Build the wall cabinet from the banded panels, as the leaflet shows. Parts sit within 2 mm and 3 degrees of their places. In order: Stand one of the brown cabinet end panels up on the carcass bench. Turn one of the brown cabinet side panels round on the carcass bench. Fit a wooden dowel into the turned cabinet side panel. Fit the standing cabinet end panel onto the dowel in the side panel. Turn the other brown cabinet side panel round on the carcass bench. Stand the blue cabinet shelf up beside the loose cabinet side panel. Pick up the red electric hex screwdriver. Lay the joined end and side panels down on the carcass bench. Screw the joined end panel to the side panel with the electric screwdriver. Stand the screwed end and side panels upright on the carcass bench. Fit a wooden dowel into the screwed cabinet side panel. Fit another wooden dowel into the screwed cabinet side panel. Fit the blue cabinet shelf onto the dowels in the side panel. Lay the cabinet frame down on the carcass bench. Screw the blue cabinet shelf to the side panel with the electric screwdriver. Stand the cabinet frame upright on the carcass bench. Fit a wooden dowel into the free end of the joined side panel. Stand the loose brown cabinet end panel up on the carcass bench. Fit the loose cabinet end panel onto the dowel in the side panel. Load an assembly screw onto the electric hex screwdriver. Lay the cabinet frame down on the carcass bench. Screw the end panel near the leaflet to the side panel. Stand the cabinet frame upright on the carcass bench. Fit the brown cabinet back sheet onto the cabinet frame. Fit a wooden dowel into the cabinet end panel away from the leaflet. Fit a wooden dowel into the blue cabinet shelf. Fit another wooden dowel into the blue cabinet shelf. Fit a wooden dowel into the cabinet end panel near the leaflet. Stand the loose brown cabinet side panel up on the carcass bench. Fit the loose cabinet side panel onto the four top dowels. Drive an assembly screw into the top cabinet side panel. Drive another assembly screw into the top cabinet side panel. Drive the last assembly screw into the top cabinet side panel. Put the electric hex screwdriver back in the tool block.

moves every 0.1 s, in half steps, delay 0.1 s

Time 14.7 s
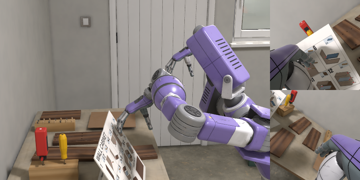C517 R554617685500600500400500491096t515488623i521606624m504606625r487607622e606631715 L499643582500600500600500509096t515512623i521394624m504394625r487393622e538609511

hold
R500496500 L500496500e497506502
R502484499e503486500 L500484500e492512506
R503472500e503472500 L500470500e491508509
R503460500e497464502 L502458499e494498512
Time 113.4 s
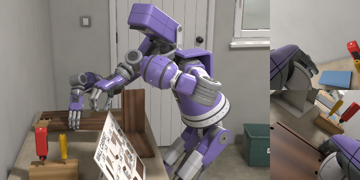C517 R428675675500600498493498400096t515483620i521613620m504613621r487612619e470650756 L466619573479597486579526556034t515478624i521429625m504429625r487429621e562600564

R469476472499536501500
R469474472499536501500
R470476473497536500500
R470478473497534500500
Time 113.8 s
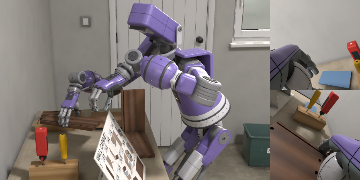C517 R420670669499600497466497406096t515483620i521613620m504613621r487612619e467650750 L466619574479597486579526556034t515478624i521429625m504429625r487429621e562600564

R470482476500534500500
R468486480500536500500
R465492483500536500500
R467500484499536501500t497520504i501485505r501492503
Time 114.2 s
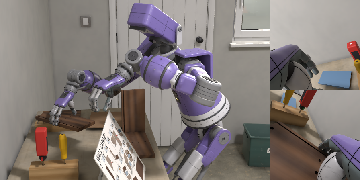C517 R414667664499600496442496419096t515483620i521613620m504613621r487612619e465649743 L466619573479597486579526556034t515478624i521429625m504429625r487429621e562600564

R466508490501536501500
R468514494501534501500
R466516496500534500500
R465520497500536500500t497520504m500494501r500490503
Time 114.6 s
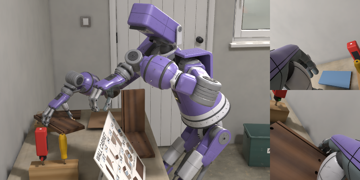C517 R406669662498600497422496438096t515483619i522613620m504613621r488613619e464649736 L466619573479597486579526556034t515478624i521429625m504429625r487429621e562600564

R466522498501536501500
R466522498501534501500
R466520498501534499500
R466522498501534499500
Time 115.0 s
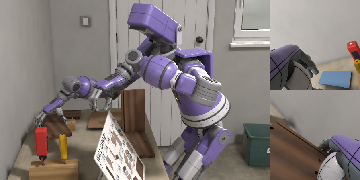C517 R398674661497600498408497462096t515483619i522613620m504613621r487612619e465650729 L466619573479597486579526556034t515478624i521429625m504429625r487429621e562600564

R465534497501534501500
R468546497501532501500
R480558499500522500500
R492564500500510500500
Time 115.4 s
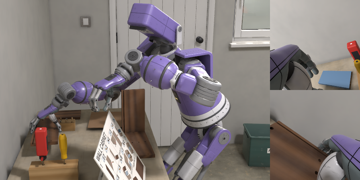C517 R390682661498600500401498486096t515483619i522613620m504613621r487612619e465648720 L466619573479597486579526556034t515478624i521429625m504429625r487429621e562600564

R499556501
R500540500
R500520500
hold
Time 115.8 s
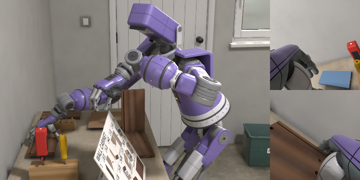C517 R389694661498600500400498491096t515483619i522613620m504613621r487612619e467650718 L466619574479597486579526556034t515478624i521429625m504429625r487429621e562600564

hold
hold
R500500500
R500504500
R501506499
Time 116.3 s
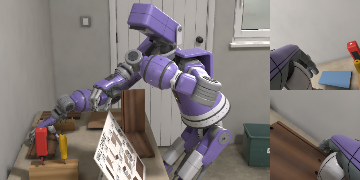C517 R389695661498600500400498491096t515483619i522613620m504613621r487612619e467651718 L466619573479597486579526556034t515478624i521429625m504429625r487429621e562600564

R500508500
R500508500
R501508501
R501506501
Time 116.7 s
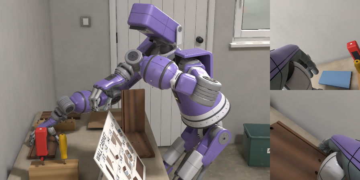C517 R389697661498600500400498491096t515483619i522613620m504613621r487612619e467651718 L466619573479597486579526556034t515478624i521429625m504429625r487429621e562600564

R500498500t498519504i499485505m500495501r501489503
hold
R500498500
hold
hold
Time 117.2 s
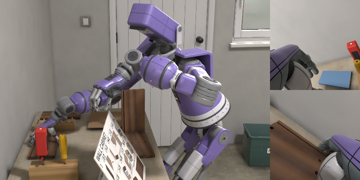C517 R389697661498600500400498491096t515483619i521613620m504613621r487612619e468651718 L466619573479597486579526556034t515478624i521429625m504429625r487429621e562600564

hold
R500500500t498516504i500487504m500496501r501491503
Rt499507502i500495502m500498500r500496501
Rt500500499i500501500m500501500r500501500
Rt500499499i500501499m500501499r500501499
Rt498498499i500501499m500502499r500501499
Rt501498499i500502498m500502498r500502498
Rt504496498i500505497m500505497r500505497
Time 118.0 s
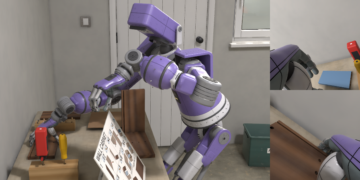C517 R389697661498600500400498491096t515480618i521615619m504615620r487614618e468651718 L466619574479597486579526556034t515478624i521429625m504429625r487429621e562600564

Rt501493496i500505496m500505496r500508494
Rt497495497
Rt497497498i500501499m500502499
Rt499499499
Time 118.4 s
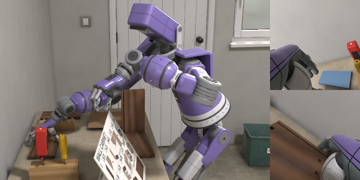C517 R389697661498600500400498491096t516474615i521620615m504620616r487621613e468651718 L466619574479597486579526556034t515478624i521429625m504429625r487429621e562600564

Rm500501500
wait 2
R500486500
R500470500
R500456500
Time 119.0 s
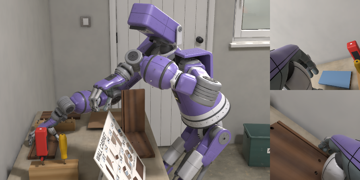C517 R389696661498600500400498491096t514473614i521621615m504621616r487622612e467651718 L466619573479597486579526556034t515478624i521429625m504429625r487429621e562600564

R501452501
R500460500
R499472499
R500484500
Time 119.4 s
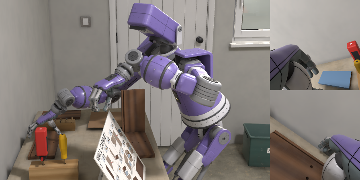C517 R389687661498600500400498491096t514473614i521621615m504621616r487622612e466649719 L466619574479597486579526556034t515478624i521429625m504429625r487429621e562600564

hold
R500500500
hold
hold
Re487486515
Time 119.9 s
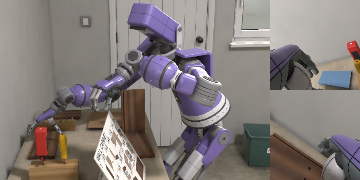C517 R389685661498600500400498491096t514473614i521621615m504621616r487622612e465649718 L466619574479597486579526556034t515478624i521429625m504429625r487429621e562600564

Re475472529
R499500501e472466528
R500500500e472464526
Re473462524
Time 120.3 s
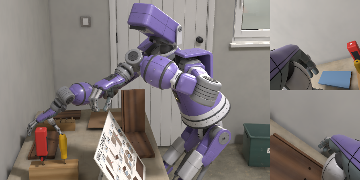C517 R389685661498600500400498491096t514473614i521621615m504621616r487622612e461644723 L466619574479597486579526556034t515478624i521429625m504429625r487429621e562600564

Re475460520
Re477458516
Re478456512
Re480454510
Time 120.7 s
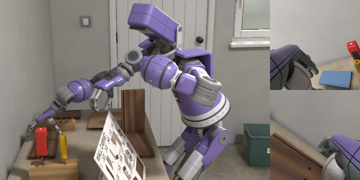C517 R389685661498600500400498491096t514473614i521621615m504621616r487622612e456635727 L466619574479597486579526556034t515478624i521429625m504429625r487429621e562600564

Re481452506
Re483452502
Re486452499
Re490464498
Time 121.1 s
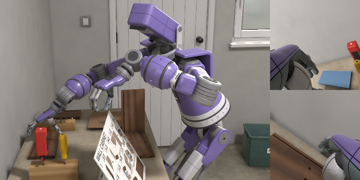C517 R389685661498600500400498491096t514473614i521621615m504621616r487622612e452625729 L466619574479597486579526556034t515478624i521429625m504429625r487429621e562600564

hold
R500500500
hold
hold
R502486517500506500500t501503503i500496503m500496503r500496503
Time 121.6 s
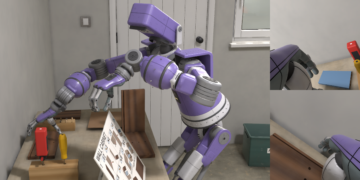C517 R389685661498600500400498491096t514473614i521621615m504621616r487622612e450620729 L466619574479597486579526556034t515478624i521429625m504429625r487429621e562600564

R505472536500512500500t501505504i500495504m500495504r500495504
R506456554500518500500i500495504m500495504r500495504
R507444570500524500500t500503501i500495503m500495503r500495504e496468558
R508436577500526500500i500496502r500496503e499462564
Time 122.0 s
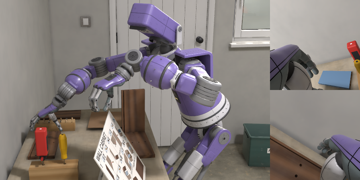C517 R390679668498600500400498499096t515477617i521616618m504617620r487618615e450618735 L466619574479597486579526556034t515478624i521429625m504429625r487429621e562600564

R511434580500526500500t500502500e503464562
R510432583501526499500t500502501
R509434581501526499500t500506502i500495502m500497501r500499500
R509436581501528499500t500499500i500500501m500499500
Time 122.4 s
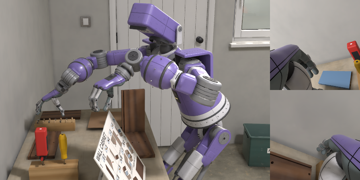C517 R392665685497600500402497519096t515480618i521612620m504613621r487614618e450610750 L466619574479597486579526556034t515478624i521429625m504429625r487429621e562600564

R510432583500528500500t500504501i500497501m500498500
R510434583500526500500t500499500i500502499m500501500
R509432584501528499500e516466545
R511434580501528499500t500498500e517466539
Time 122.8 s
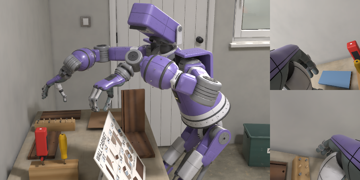C517 R395650704497600501408497539096t515483619i521610622m504611622r487613618e454604762 L466619573479597486579526556034t515478624i521429625m504429625r487429621e562600564

R511434580501526499500e521472543
R509440575500524500500e520476536
R507444570500524500500
R503456551501518499500
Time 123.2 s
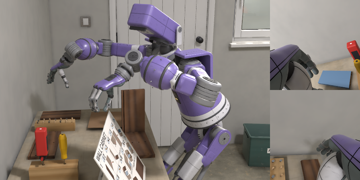C517 R397636721497600501418497557096t515481620i521612621m504613622r487613618e458598771 L466619574479597486579526556034t515478624i521429625m504429625r487429621e562600564

R504474534501510499500
R502486517500506500500
hold
hold
